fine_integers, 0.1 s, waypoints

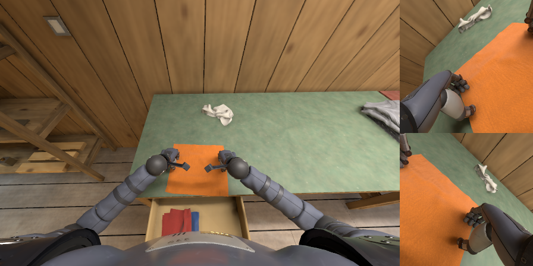R 418 -112 815, 0 0 -100, 100 6 0, 40, tips 15 19 124, 21 74 125, 4 73 125, -13 75 122, -27 77 109. L 429 127 815, 0 0 -100, -99 12 0, 40, tips 15 -19 125, 21 -74 125, 4 -74 125, -12 -75 122, -27 -77 109. Base. Head 0 52. Camera 124 0 1454, 62 0 -79, 0 -100 0
41818,-11206,81491,-21481,-22911,-67,3987,1512,1896,12399,2111,7422,12502,361,7344,12484,-1285,7456,12184,-2705,7678,10944,42888,12745,81522,-20867,23446,-14,4016,1503,-1903,12461,2102,-7414,12544,417,-7424,12512,-1248,-7492,12155,-2727,-7676,10920,0,0,0,4,9069

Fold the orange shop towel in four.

41817,-11237,81260,-21474,-22898,-41,3994,1521,2103,12448,2110,7276,12551,417,7252,12582,-1283,7209,12183,-2708,7536,10944,42870,12757,81282,-20887,23458,11,3890,1509,-2206,12461,2100,-7232,12546,418,-7246,12523,-1247,-7295,12153,-2725,-7485,10920,33,0,3,-69,9053
